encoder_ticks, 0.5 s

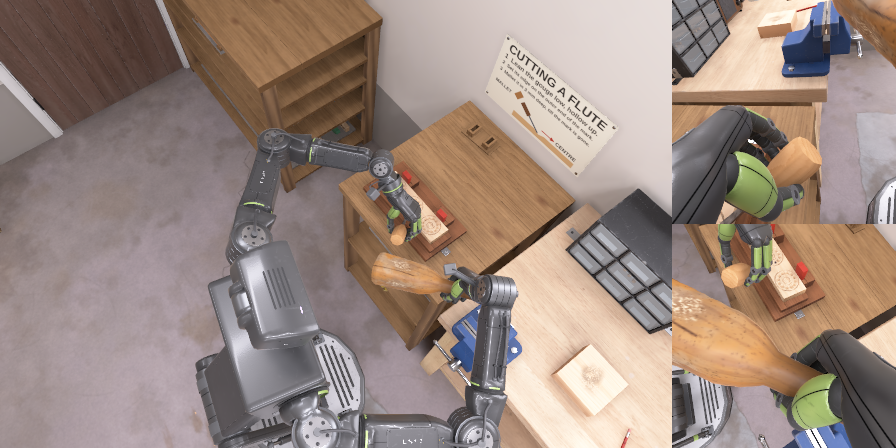R joints 84 25 -68 87 95 -91 20, 456 -37 1081, -47 -8 -88, 59 72 -38, 0, tips 15 46 120, 21 51 124, 3 44 121, -12 46 118, -27 55 108. L joints 67 63 -72 99 112 -56 -16, 451 201 979, -29 -29 -91, -67 74 -2, 32, tips 15 -23 124, 21 -71 125, 4 -69 125, -13 -65 121, -27 -66 109. Torso joints 464. Base. Camera 95 -264 2278, 14 39 -91, 93 -38 -2
3000,2334,1275,3036,3127,1017,2276,0,15,46,120,21,51,124,3,44,121,-12,46,118,-27,55,108,2806,2763,1225,3174,3325,1406,1867,32,15,-23,124,21,-71,125,4,-69,125,-13,-65,121,-27,-66,109,464,0,0,2048

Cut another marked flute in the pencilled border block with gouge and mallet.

2999,2335,1280,3030,3136,1017,2272,0,21,76,103,18,16,101,5,39,117,-12,46,118,-27,55,108,2809,2759,1226,3170,3323,1402,1871,17,18,-59,110,20,-50,119,4,-59,121,-12,-59,120,-27,-66,109,464,0,0,2048
